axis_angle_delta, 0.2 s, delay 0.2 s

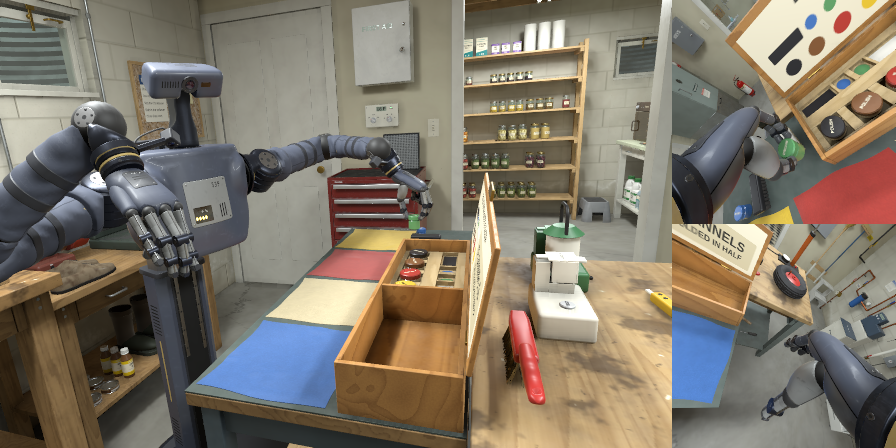R 468 -318 248, 0 0 -100, 100 0 0, 96, tips 15 -12 123, 21 106 124, 4 106 125, -13 107 122, -28 104 102. L 455 462 136, 0 1 -100, -96 -28 0, 27, tips 15 -25 124, 23 -67 125, 6 -67 125, -10 -43 56, -22 -42 51. Base. Camera 1039 -618 432, -61 75 -25, 78 62 -7

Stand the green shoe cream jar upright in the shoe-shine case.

right position: 0.0 0.0 0.0
left position: 5.0 -4.8 0.3; rotation: -0.24 0.11 0.96 1.4; gripper: 1.2; thumb: 0.1 -1.3 -0.3; index: -0.1 0.5 -0.1; middle: 0.0 0.7 -0.2; ring: 0.0 0.0 0.0; little: 0.0 0.0 0.0
base: 0.0 0.0 0.0
